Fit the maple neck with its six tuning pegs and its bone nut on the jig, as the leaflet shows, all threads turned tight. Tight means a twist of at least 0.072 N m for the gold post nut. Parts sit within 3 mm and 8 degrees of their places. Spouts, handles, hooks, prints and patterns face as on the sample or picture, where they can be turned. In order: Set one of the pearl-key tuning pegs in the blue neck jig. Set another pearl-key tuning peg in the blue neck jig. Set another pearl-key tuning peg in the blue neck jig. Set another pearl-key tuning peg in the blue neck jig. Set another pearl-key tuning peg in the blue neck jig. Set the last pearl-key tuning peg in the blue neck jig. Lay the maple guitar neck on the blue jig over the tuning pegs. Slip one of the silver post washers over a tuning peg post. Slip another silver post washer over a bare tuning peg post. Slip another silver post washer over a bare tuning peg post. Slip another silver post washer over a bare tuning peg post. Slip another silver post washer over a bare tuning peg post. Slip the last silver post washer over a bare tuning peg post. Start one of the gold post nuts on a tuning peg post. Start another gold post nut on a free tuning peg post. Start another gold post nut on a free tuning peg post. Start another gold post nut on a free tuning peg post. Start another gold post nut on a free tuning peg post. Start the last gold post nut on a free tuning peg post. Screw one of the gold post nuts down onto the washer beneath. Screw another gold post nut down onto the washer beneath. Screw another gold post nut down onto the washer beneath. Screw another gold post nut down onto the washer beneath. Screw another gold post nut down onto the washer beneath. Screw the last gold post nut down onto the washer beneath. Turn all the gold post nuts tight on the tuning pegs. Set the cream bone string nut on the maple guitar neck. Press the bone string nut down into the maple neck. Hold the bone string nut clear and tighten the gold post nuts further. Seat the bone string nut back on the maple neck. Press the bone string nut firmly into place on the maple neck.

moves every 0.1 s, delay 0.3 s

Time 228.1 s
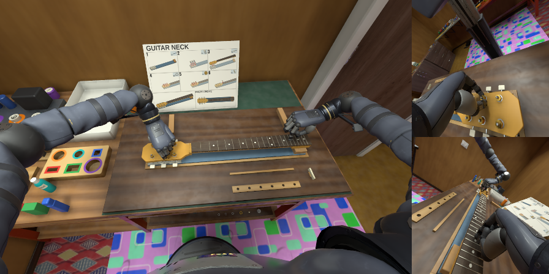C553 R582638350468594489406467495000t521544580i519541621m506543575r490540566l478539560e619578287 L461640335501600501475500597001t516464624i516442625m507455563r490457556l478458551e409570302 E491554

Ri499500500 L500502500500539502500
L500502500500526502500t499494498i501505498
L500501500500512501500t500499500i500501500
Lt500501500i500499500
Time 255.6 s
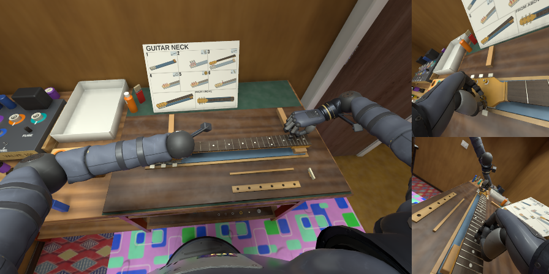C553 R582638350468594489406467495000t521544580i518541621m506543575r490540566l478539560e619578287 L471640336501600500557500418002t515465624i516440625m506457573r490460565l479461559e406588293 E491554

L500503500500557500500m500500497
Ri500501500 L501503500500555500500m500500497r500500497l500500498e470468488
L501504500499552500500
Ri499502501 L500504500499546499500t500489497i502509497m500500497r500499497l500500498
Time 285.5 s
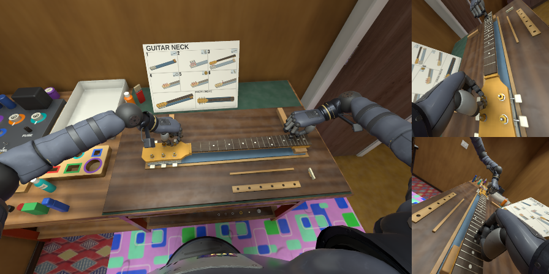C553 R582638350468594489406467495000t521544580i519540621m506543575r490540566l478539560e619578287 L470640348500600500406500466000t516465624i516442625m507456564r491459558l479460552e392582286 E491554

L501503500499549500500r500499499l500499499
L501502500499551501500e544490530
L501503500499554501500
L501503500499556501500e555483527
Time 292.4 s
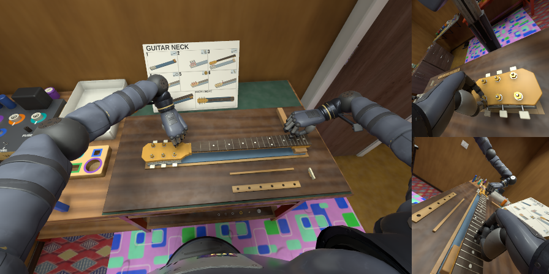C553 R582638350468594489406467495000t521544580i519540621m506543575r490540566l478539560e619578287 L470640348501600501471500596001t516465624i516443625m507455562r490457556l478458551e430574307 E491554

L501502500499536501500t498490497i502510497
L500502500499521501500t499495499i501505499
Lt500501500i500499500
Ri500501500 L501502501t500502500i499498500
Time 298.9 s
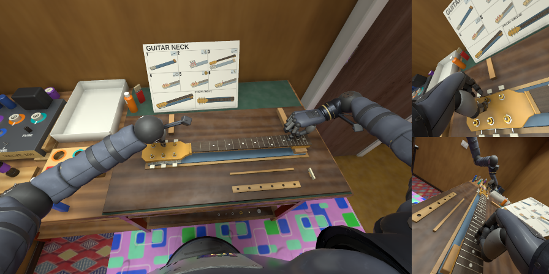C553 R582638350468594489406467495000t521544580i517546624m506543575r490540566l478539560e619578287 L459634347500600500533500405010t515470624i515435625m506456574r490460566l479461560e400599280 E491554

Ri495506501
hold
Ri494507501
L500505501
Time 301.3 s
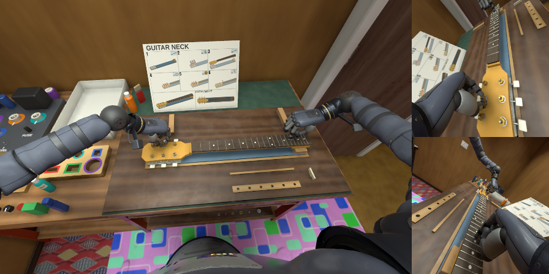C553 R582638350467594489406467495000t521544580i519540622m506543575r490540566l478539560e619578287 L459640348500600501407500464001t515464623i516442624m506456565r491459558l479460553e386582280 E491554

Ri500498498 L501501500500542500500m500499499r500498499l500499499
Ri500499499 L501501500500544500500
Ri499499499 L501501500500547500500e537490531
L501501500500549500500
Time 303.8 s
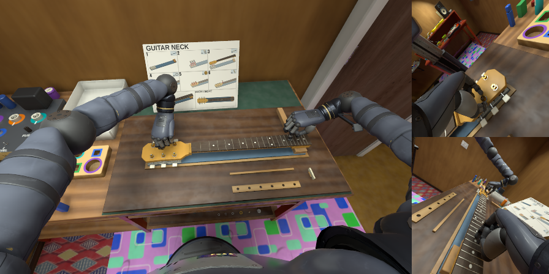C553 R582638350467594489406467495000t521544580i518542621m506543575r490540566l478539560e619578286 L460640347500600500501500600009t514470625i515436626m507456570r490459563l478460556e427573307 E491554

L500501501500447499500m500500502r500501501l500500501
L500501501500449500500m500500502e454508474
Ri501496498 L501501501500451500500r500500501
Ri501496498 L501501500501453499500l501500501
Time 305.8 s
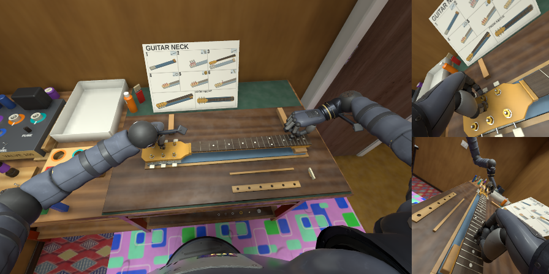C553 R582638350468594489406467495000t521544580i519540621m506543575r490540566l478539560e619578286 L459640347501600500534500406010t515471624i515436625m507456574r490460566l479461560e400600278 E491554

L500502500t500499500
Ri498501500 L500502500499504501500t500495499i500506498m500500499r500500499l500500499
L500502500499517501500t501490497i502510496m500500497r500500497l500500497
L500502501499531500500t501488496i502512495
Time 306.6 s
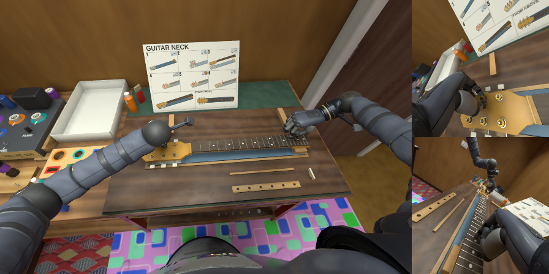C553 R582638350468594489406467495000t521544580i518541621m506543575r490540566l478539560e619578287 L459640347500600500530500405001t515465624i516443625m507456571r490460563l479461557e399599279 E491554

Ri499500500 L501502500500549499500m500500497r500500497l500500498
L501502500499546499500
L501502500499543499500m500500497r499499498l500499498e491474510
Ri499499500 L500502500500540499500
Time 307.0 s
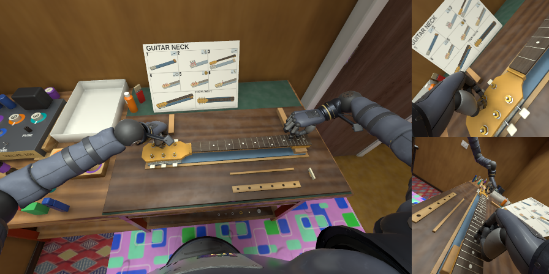C553 R582638350468594489406467495000t521544580i519540621m506543575r490540566l478539560e619578287 L460640347499600500457500410001t516465624i516442625m507456567r491460559l479460553e386589275 E491554

L500502500500539500500
L501502500500540500500m500499498r500499499l500499499
L501502500499540500500
L501502500499541500500
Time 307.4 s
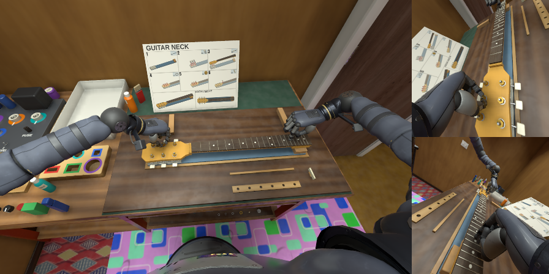C553 R582638350468594489406467495000t521544580i519540621m506543575r490540566l478539560e619578286 L459640347500600500413500450001t515464623i516442625m507456564r490459558l479459552e385580280 E491554

Ri499500500 L501502500500542500500r500499499
L501502500500544500500e530496527
Ri498501500 L500502500500546500500
Ri498501500 L500502500500549500500
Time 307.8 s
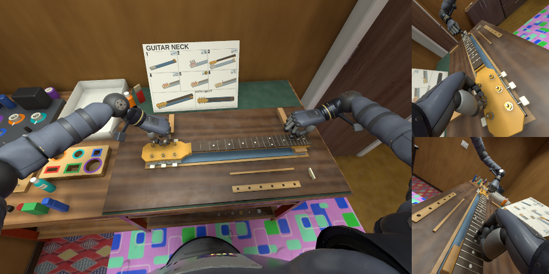C553 R582638350468594489406467495000t521544580i519540621m506543575r490540566l478539560e619578286 L460640347500600500401500516001t515465624i516442625m507455563r490458556l478459551e394581288 E491554

Ri498502501 L500502499500551501500e543487530
Ri497503501 L500502499500552501500
Ri497504501 L500502500500553501500
Ri496506501 L500502500500554501500e542488518
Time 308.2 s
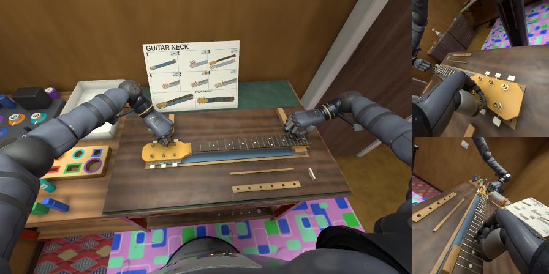C553 R582638350468594489406467495000t521544580i519540621m506543575r490540566l478539560e619578286 L460640347501600501430500571002t515465624i516443625m507455563r490458556l478459551e410578300 E491554

Ri496506501 L499502500500554501500
L499502500500551501500
Ri495506501 L499501500500541500500
Ri495506501 L499501501500528500500t500493498i501507498
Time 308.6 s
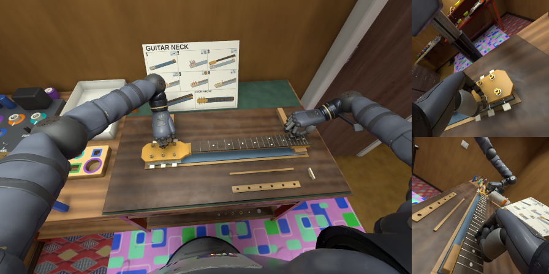C553 R582638350468594489406467496000t521543580i518544623m506543575r490540566l478539560e619578286 L460640347500600500501500600002t516465624i516443625m507455563r490458556l478459551e427573307 E491554

Ri495507501 L499501501500514500500t500498500i500502500
Ri496505501 Lt500501500i500499500
Lt500502500i500498500
L500502500500499500500t500503499i500498499
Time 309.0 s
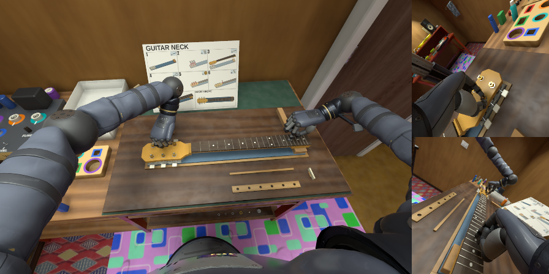C553 R582638350468594489406467495000t521544580i518545624m506543575r490540566l478539560e619578286 L460640347500600500544500590003t516466624i516442625m507455563r490458556l478459551e430571308 E491554

Ri495505501 Lt500502500
Ri495506501 Li500498500m500500501
L500501500500496500500t500501501i500497501m500500502r500502503l501502503
Ri495506501 L500501500500486500500m500501507r500502506l500502505
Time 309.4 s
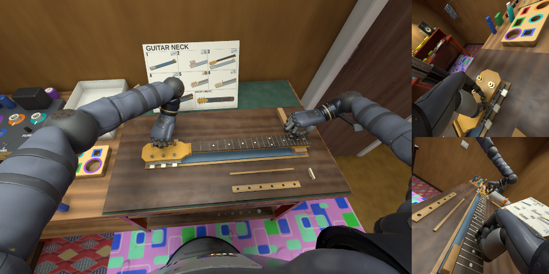C553 R582638350468594489406467495000t521544580i518545624m506543575r490540566l478539560e619578286 L460640347500600500544500590006t516468624i516440624m507455563r490458556l478459551e430571308 E491554

Ri495507501 L500501500500472500500t500501500i499498500m499501504r500501505l500501504e495502499
L500502500500457500500i499499500m499501507r500500502l500500502
Ri495507501 L499502501500447500500i499499500r500500502l500500502
Ri495507501 L499502501500444499500t500501500m500500505e464509488
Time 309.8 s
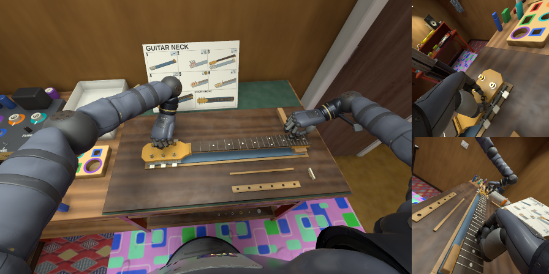C553 R582638350468594489406467495000t521544580i517546624m506543575r490540566l478539560e619578286 L460640347500600500516500599009t515470624i516437625m506456568r490459562l478460555e429572308 E491554

Ri494508502 L500502501500443499500m500500502r500500502
L500502501500443500500r500500502l501500502
L500502500500445500500r500500502e450509471
L500502500501448500500
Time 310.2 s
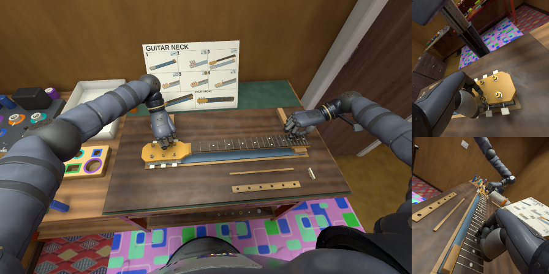C553 R582638350468594489406467495000t521544580i517549625m506543575r490540566l478539560e619578286 L460640347500600500438500578009t515470624i515437625m506457573r490460564l478461557e415576303 E491554

Ri495503500 L500502500501450499500i500499501
L500502500501452499500i500498501
Ri495503500 L500502500500455500500e469497474
Ri496502500 L500502501500457500500
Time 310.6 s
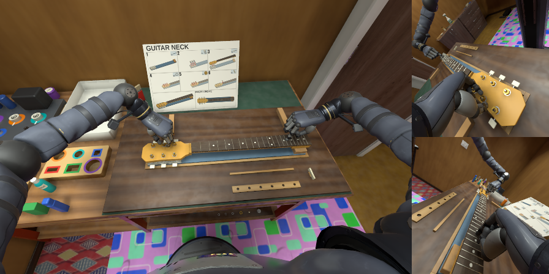C553 R582638350468594489406467496000t521544580i516553626m506543575r490540566l478539560e619578287 L460640347500600500401500513009t515471624i515437625m506457573r490460565l479461559e396579291 E491554

Ri496501500 L500503501500458500500i499499500
Ri496499499 L501503499500459500500e489511480
L500503499500460500500e498530477
Ri497499499 L500502500501457500500e508543476
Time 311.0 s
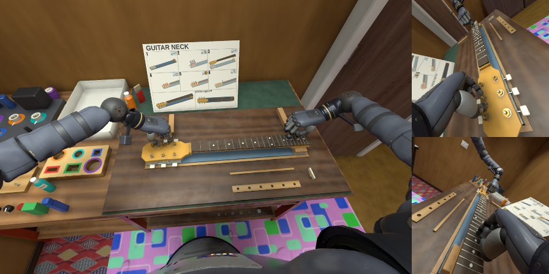C553 R582638350468594489406467495000t521544580i516553626m506543575r490540566l478539560e619578287 L459639347499600500409499458010t515471624i516436626m506457573r490460565l479461559e385577282 E491554

Ri497497499 L499502501500453500500
Ri498497499 L499502502500449501500e522534493
Ri498497499 L500502502500446501500
L500502501500443501500m500500501l500500501
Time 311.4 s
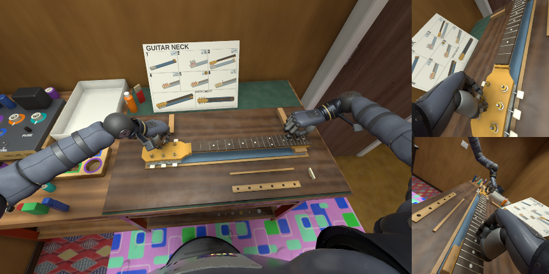C553 R582638350468594489406467495000t521544580i516552626m506543575r490540566l478539560e619578287 L460640347501600500451500413010t515471624i515436626m506457573r490460565l479461559e387592273 E491554

L500502500500443501500t500497500i501505500r500500501
Ri498496498 L501502500500452501500t500496500i501506500e542518516
Ri499495498 L501502499499465501500t500496500
Ri499494498 L500502500499481501500t500498500
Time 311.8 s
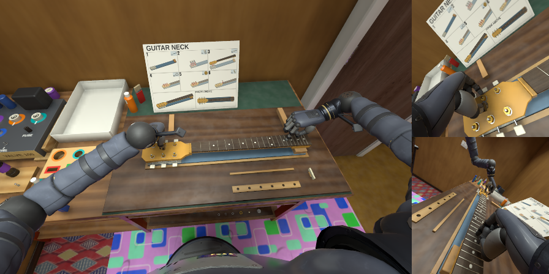C553 R582638350467594489406467495000t521544580i516552626m506543575r490540566l478539560e619578287 L459640347501600501530500404009t515470624i515436626m506457574r490460565l479461559e402605275 E491554

Ri500492497 L500503500499495501500t500496499i501506498r500500499l500500499
Ri500492497 L500503500499510501500t500492497i501511496m500500497r500500497l500500497
Ri500492497 L500503499499524501500t501489496i502513495l501500497
Ri501491496 L501502500499539500500m500500497r500500497
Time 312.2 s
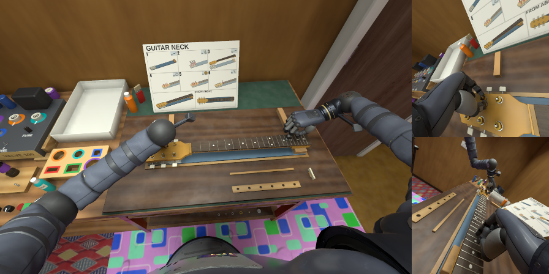C553 R582638350467594489406467495000t521544580i517551625m506543575r490540566l478539560e619578286 L459640347500600501557500418002t515466624i516442625m506457574r490460565l479461559e410608278 E491554

Ri501490496 L501502500499550500500m500500497r500500497l501499498e457477487
Ri502488495 L501503500499556500500t500490497m500500497l500500498
Ri501491497 L501503499499556499500m500500497r500500497l500500498
Ri502491496 L501503499500552499500m500500497r500500497l500500498
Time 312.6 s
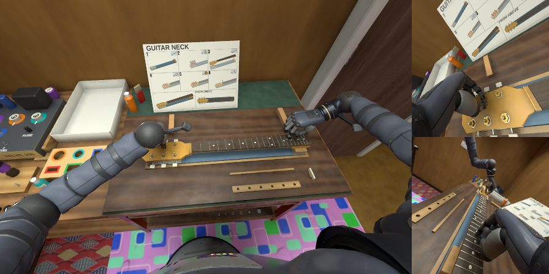C553 R582638350467594489406467495000t521544580i517546624m506543575r490540566l478539560e619578287 L459640347499600500511500401001t516465623i516443625m506456570r490460562l479460556e398602274 E491554

L502503499500548499500e481470507
Ri501494497 L501503499499545499500m500500497r500499497l500499498
L501503499499543499500
L501503499499543500500m500500497l500499498
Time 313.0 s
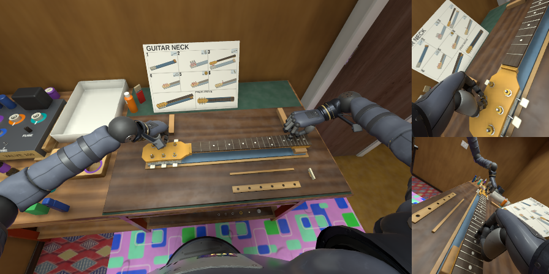C553 R582638350467594489406467495000t521544580i518541622m506543575r490540566l478539560e619578287 L460640347499600501439500421001t516465623i516442625m506456567r490460559l479460553e386590274 E491554

L501503499499543500500m500499498r499499499
Ri500496498 L501503499499543500500
Ri500497498 L501503499499544500500
L501503499499547500500t500490497r500498499l500499500
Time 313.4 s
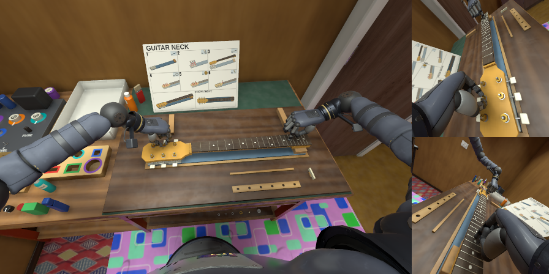C553 R582638350467594489406467495000t521544580i518541622m506543575r490540566l478539560e619578286 L460640347500600501402500479001t516465623i516442625m507456563r490458556l478459551e389585281 E491554

Ri500497499 L500503499499550500500
L500503498499553500500e541488533
L500502499499555500500
Ri500497498 L500502499500556501500e546482530
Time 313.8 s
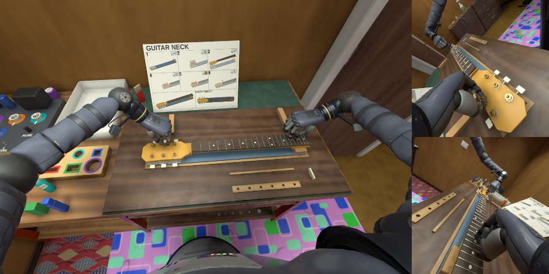C553 R582638350467594489406467495000t521544580i518542622m506543575r490540566l478539560e619578287 L460640347500600501407500538002t515465624i516443625m507455563r490457556l478458551e401583292 E491554

Ri499500499 L500502499500557501500
Ri499501500 L500502500500558501500
Ri498502500 L500502500499558501500
Ri498503500 L499502500499551501500e522485509
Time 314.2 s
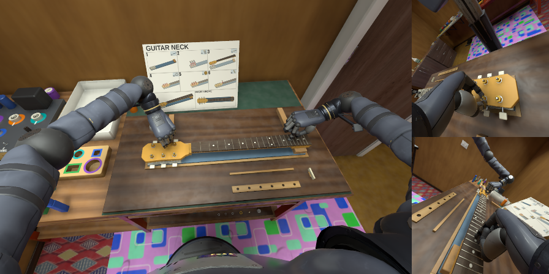C553 R582638350468594489406467495000t521543581i518542623m506543575r490540566l478539560e619578286 L460640347501600501475499597002t515466624i516443625m507455563r490457556l478458551e420577304 E491554

Ri498503501 L499502500500539501500i502510497
Ri497504501 L499502500500524500500t500495499i501505499
Lt500501500i499500500e501494502
L500502501t500501500i499498500
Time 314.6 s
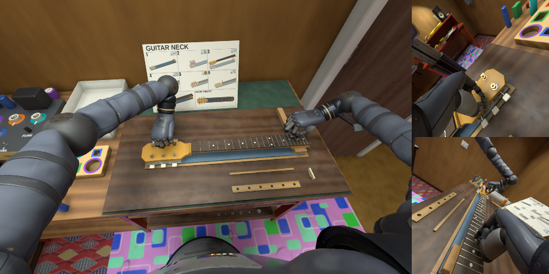C553 R582638350468594489406467495000t521543581i518543623m506543575r490540566l478539560e619578286 L459640347500600500536500593002t516466624i516443625m507455563r490457556l478458551e429572308 E491554

Ri497505501 Lt500502500i500497500
Lt500502500i500497500
Ri497506501
Ri497506502 Li499498500
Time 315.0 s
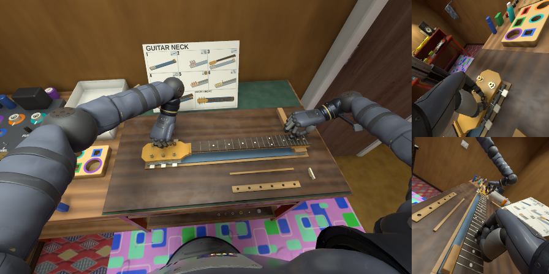C553 R582638350468594489406467495000t521543581i518544623m506543575r490540566l478539560e619578286 L460640347500600500544500590005t515469624i516441625m507455563r490457556l478458551e430570309 E491554

Ri496507502 L500501501500493500500i499498500
Ri497504501 L500501500500482500500i499498500
Ri497505501 L499501500500468500500i500498500m500500502r500501501l500501501
L499502501500455500500i500498500m500501505r500501502l500500503
L499502501500448500500t500501500i500498501m500501503r500502506l500501504
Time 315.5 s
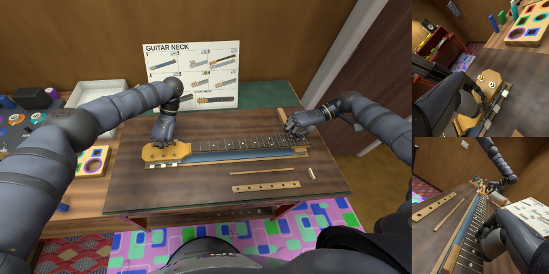C553 R582638350468594489406467495000t521544580i517546624m506543575r490540566l478539560e619578286 L460640347500600500527500596008t515470624i516439625m507455563r490457556l478458551e430571308 E491554

L500501501500446500500i500498501m500502505r500501504l501502506e464508487
Ri496506501 L500502501500446500500i499498501l501502503
L500502501500447500500m500501503r500500502l501501503
Ri496507502 L500502500501448499500m500500502e451509472
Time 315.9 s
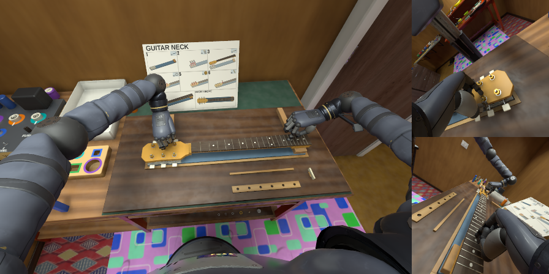C553 R582638350468594489406467495000t521544580i517546624m506543575r490540566l478539560e619578286 L460640347499600500453500588008t515470624i516437625m507457569r490459561l478460556e420575305 E491554

L500503500501450499500r500500502
Ri496507502 L499503500500452500500m500499501
L500502500500455500500m500499501r500501501e466501473
L500503501501458500500r500501501
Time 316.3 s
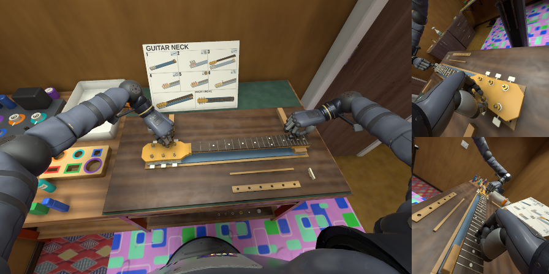C553 R582638350468594489406467495000t521544580i517550625m506543575r490540566l478539560e619578287 L460640347500600500405500532008t515470624i515436626m507458571r490459563l479460558e400579294 E491554

Ri497502500 L500503501501459500500
L500503500500460500500m499500501r500500501
Ri497502500 L500503499500461500500i500499499
Ri498500500 L500503499500461500500e493515482
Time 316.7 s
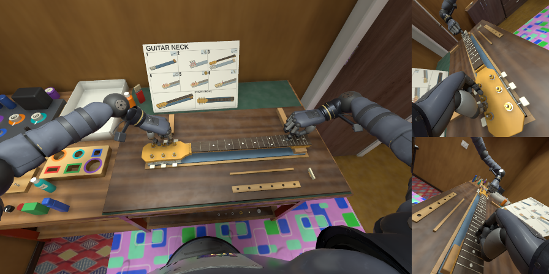C553 R582638350468594489406467495000t521544580i517551625m506543575r490540566l478539560e619578287 L459640347499600500403499477009t515470624i515436626m507457572r490460564l479460558e387578284 E491554

L500503500500460500500e501531480
Ri498499500 L500502501500457500500i500498500m500500502r500500502l500501501
Ri498500500 L500502501500454500500t500495499i500503500m500500501r500500501
Ri498500499 L500502501500451501500t501490498i501508498m500500497r500500498l500500498
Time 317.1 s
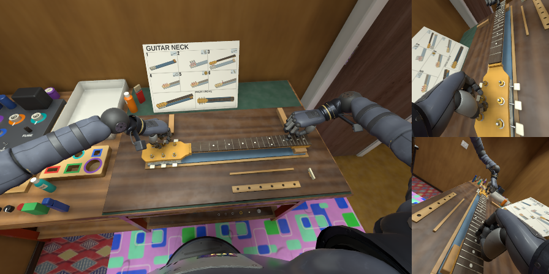C553 R582638350468594489406467495000t521544580i517550625m506543575r490540566l478539560e619578287 L459640347500600500431500427009t515470624i515436625m506457573r490459565l479460558e384584276 E491554

L500502501500449501500t501488497i501511497l501500497
Ri498499499 L501502501500447501500t500505501i499497501m500500502r500500501l500500501
L500501500500445501500t500507502i499495502m500500502l500500502
L500501500500449501500t501501501i500497501m500499503
